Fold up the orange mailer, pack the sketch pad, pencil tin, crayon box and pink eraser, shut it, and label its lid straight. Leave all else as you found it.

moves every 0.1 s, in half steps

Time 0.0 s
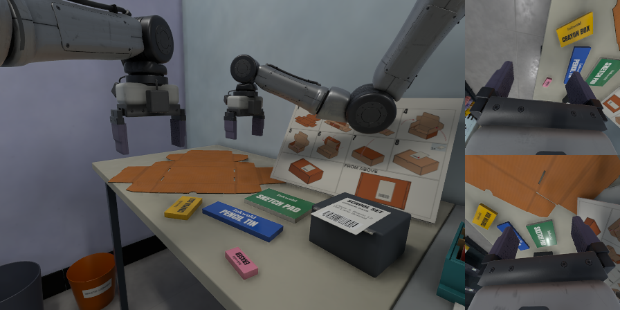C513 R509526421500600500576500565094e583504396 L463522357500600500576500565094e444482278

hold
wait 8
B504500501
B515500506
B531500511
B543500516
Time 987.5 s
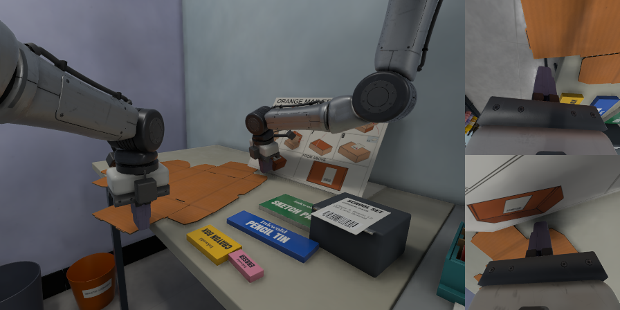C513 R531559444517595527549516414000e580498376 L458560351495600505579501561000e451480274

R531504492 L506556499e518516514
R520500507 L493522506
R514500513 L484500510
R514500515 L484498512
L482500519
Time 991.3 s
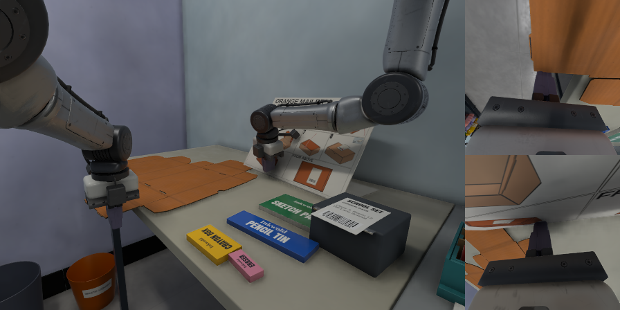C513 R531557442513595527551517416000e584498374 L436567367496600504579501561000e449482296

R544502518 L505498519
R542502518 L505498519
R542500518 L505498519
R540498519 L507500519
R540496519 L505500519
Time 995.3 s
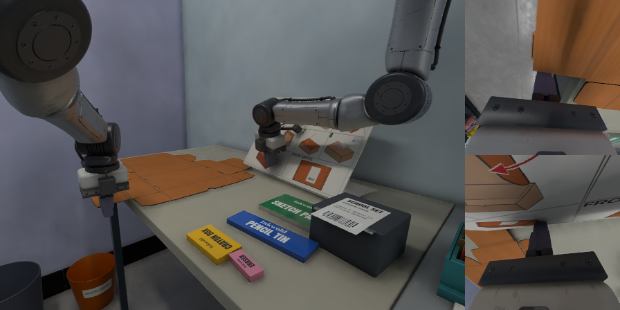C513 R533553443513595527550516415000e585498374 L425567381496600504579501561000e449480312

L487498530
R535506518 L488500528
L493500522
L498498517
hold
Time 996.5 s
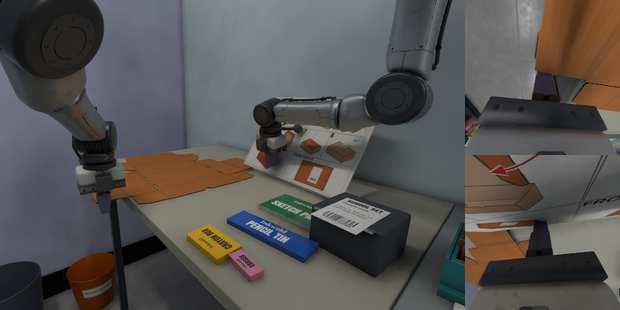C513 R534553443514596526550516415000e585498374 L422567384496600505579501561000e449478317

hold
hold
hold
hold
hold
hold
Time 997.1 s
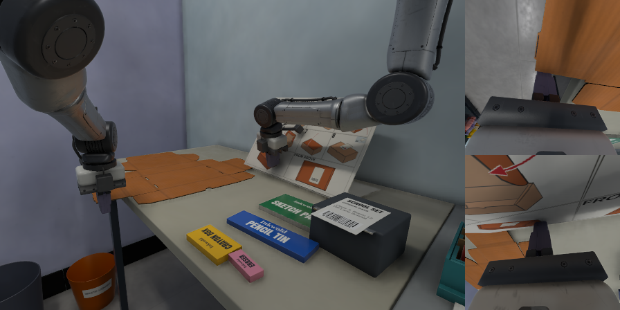C513 R535553443515595526550515415000e585498373 L422567384495600505579501561000e449478317

hold
hold
L504500509
L513500501
L532500478e491506455
L551502456
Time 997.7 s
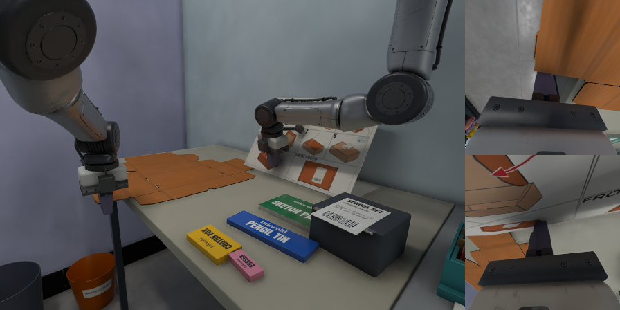C513 R536553444516595526550515415000e585498374 L425567381495600505579501561000e449479314

R514502513 L558502444
R508502508 L560502442
L555502441
L555498441
L554492445
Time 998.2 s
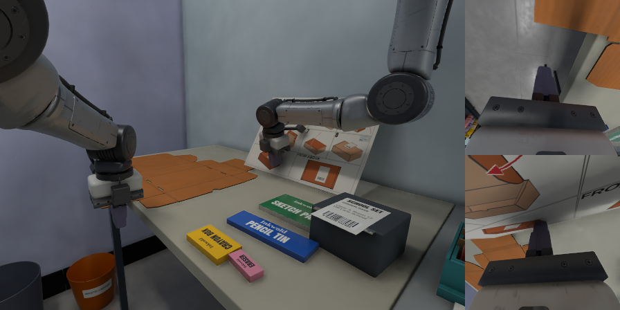C513 R537553445516595527550516415000e586498374 L440566366495600505579501561000e449482294

R503502505 L548480453
L539458467
R504496501 L534442489e485486467
R504484493 L537442515
R507470488 L546458536
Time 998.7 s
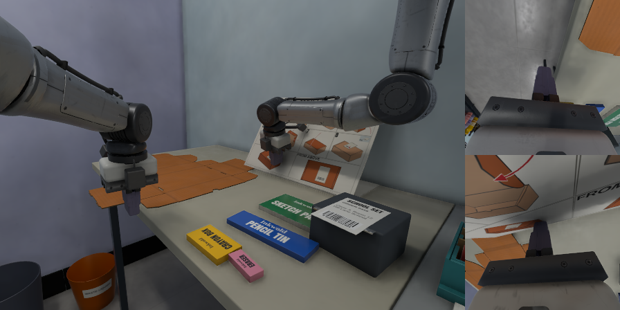C513 R538551444517595527550516415000e587499374 L450555363495600505579500561000e448480283

R512462491 L551480549
R518460498 L554494559
R522458505e523498500 L553502563
R524460504 L552502561
R524460504500498500500 L554502559
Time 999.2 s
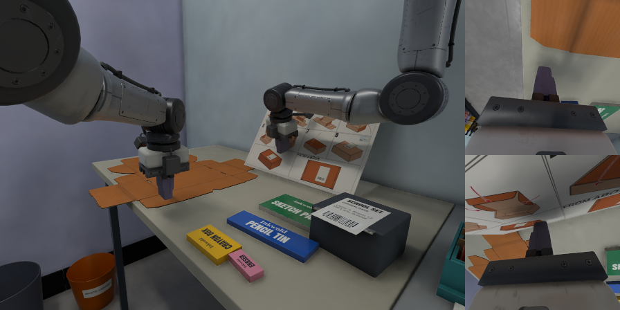C513 R543541444516595527550516415000e591498372 L464554377495600505579500561000e454485295

R519468503 L554500559
R511480503 L552500561
L552502561e530510561
L554502559e532506562
L553502557e536504561
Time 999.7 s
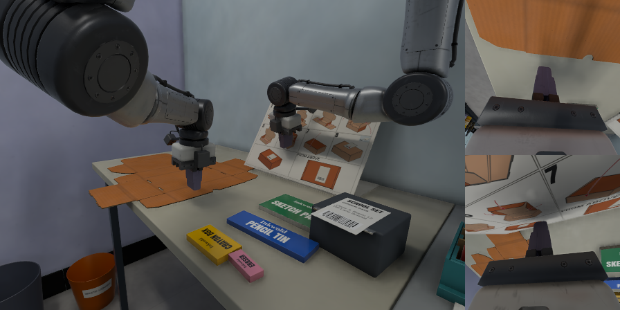C513 R545537445516595527551516415000e593498372 L477554392495600505579500561000e462488311

L554500559e540502560
L554502561e540502562
L552502561
L547512554
L534536539
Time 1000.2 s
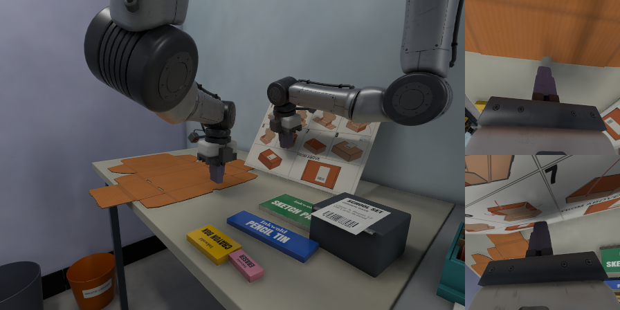C513 R545537445516595527551516415000e593498372 L490556407495600505579501561000e473488327

L522548521
L510532508
hold
hold
hold
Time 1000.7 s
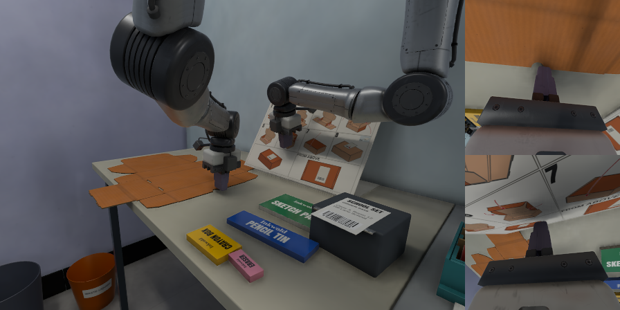C513 R545537445516595527551516415000e593498372 L492561409495600505579500561000e478488331

hold
hold
L502500500
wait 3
R494500501 L480502528
R489498505 L465504550
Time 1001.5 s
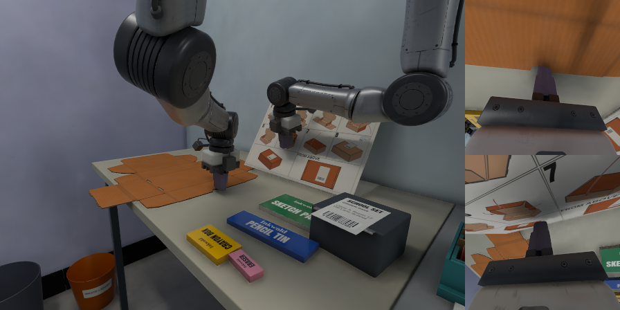C513 R545537444516595527551516415000e592498372 L490562412495600505579501561000e479487333

R484496508500502500500 L468506545
R484494508 L488512517
R486498501 L500518498
R486498501 L500518494
R485498498 L497520486500498500500
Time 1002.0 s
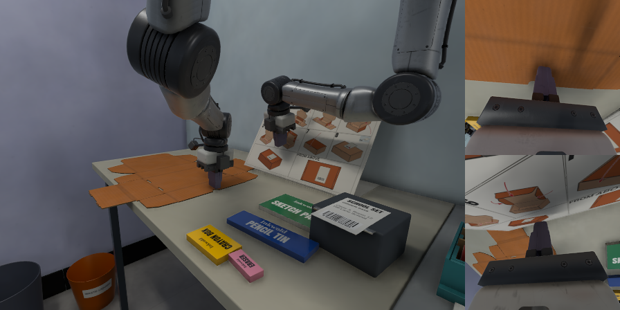C513 R540536446516595527550516415000e589498374 L487563416496600505579500561000e480484340

R483498488500498500500 L490518476500496500500
R481500480 L483518467500494502500
R480502476500496500500 L477520458499494502500
R478502477500496500500 L476520454499494502500
R478502479500496500500 L474520455497494503500
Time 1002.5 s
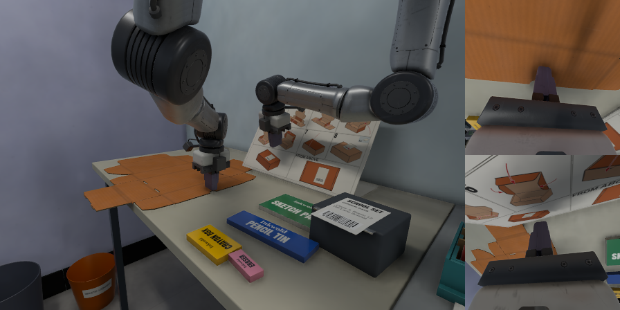C513 R535536442516595528552516416000e586498372 L484563412497600506576498565000e477486334

R478500479500496500500 L476520454497494503500
R478500477e495500497 L477520456e480506470
R480502478500496500500 L477520456499496502500e480506470
R480502478 L474520455497494503500
R478502477498496500500 L476520454497494503500
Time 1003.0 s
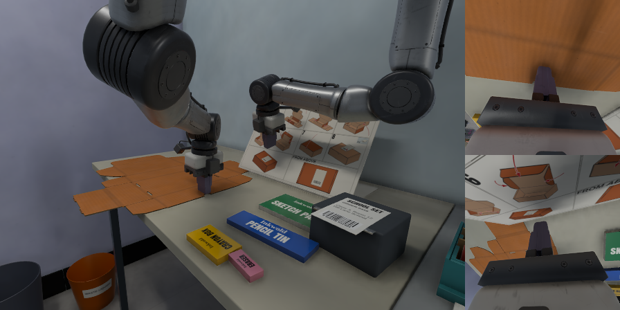C513 R530536438515595529555516418000e584498370 L480563406497600506573498568000e472487327

R478500477498496500500 L477520456497496505500
R478500479 L477520456497494505500
R481502480500496500500 L479518458
R494508493 L483520465497496503500
R510512506
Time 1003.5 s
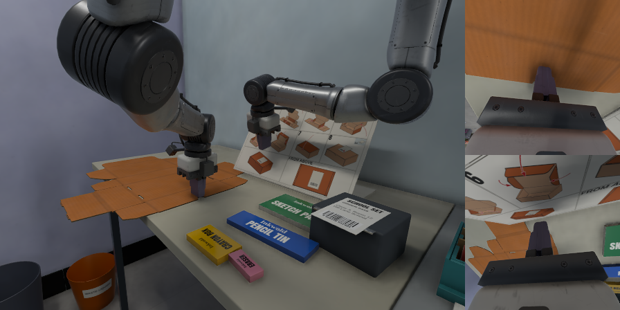C513 R526537435514595529557516420000e582498369 L477563400496600506571499570000e470488321

R512510507
hold
R501502496
hold
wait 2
R499502494
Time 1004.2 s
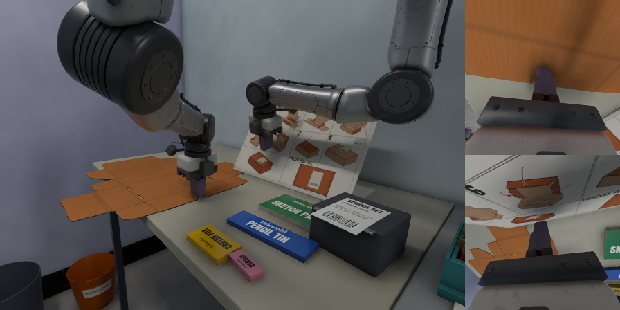C513 R528538436514595529557516420000e583498369 L477563400496600506571499570000e470488321

R498502492
hold
hold
hold
R506502500500502500500 L493522481
R513504503500506500500 L491524480
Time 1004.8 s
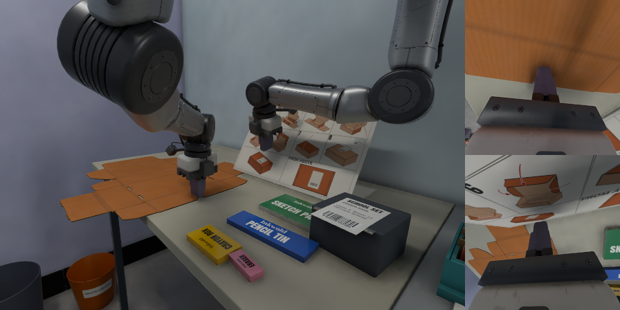C513 R528538436514595529557516419000e583498369 L477563400496600506571499570000e470488321

R518506506500506500500 L491528480
R517506504500506500500 L488530478
R516504506500506500500 L488534476
R516504504498506500500 L485536475
R511504503 L485536473
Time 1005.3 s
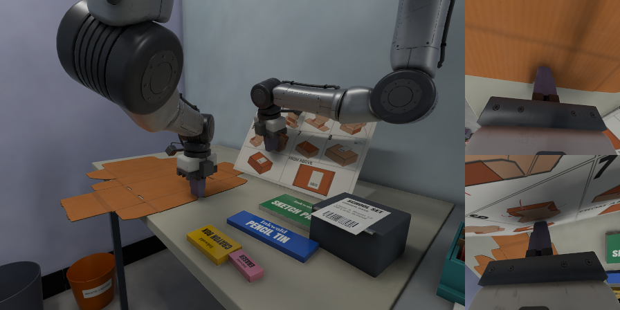C513 R532539438516595528553516417000e584498369 L477563400497600506571498570000e470488321

R509502502 L483536471
R504502501 L482536469
R507502502 L480536468
R509504504 L479536466
R510504508 L477536465
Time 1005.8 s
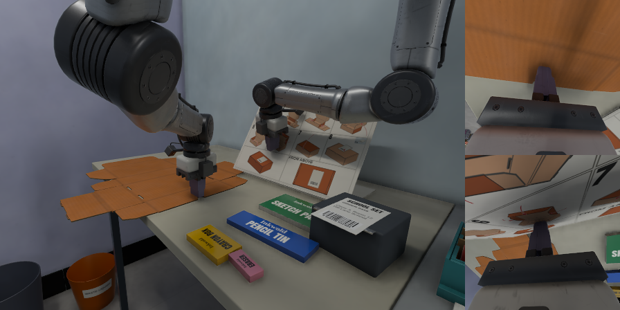C513 R533538439515595527552516416000e585498369 L477563400498600507571497570000e469488320

R512506507
R515508511 L474536463
R515510511e514502513 L474536461
R518510514 L473536459
R520510516 L471538458
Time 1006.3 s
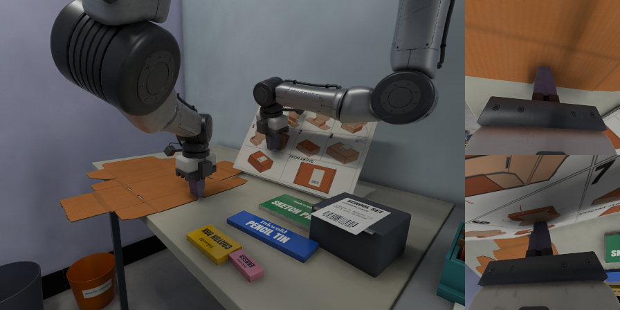C513 R534538440515595526552515416000e586498371 L476563400498600508571495571000e469489319

R520510516503502497500
R523512517 L470538456
R525514518 L468538454
R526512520 L468538454
R528514522 L470538454
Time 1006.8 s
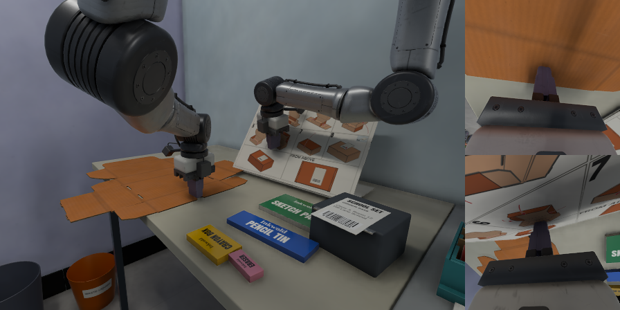C513 R534537441515595527552515416000e586498371 L475563399498600508570495571000e469489319

R528514522 L470538456
R531516523 L470538454
R531516523 L467538452
R533518525 L467538451
R533518527 L465538451
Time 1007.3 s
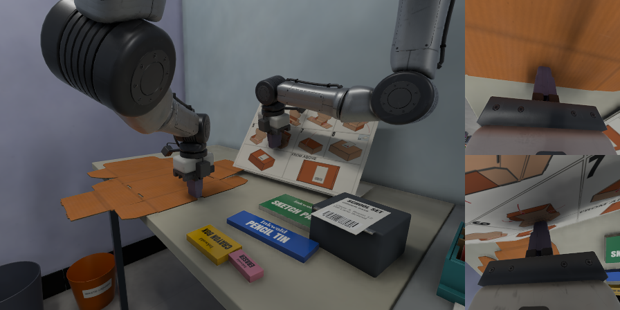C513 R535537442514595526552515416000e587498372 L475562399499600509570495571000e468489318

R533518527 L467540451
hold
hold
hold
hold
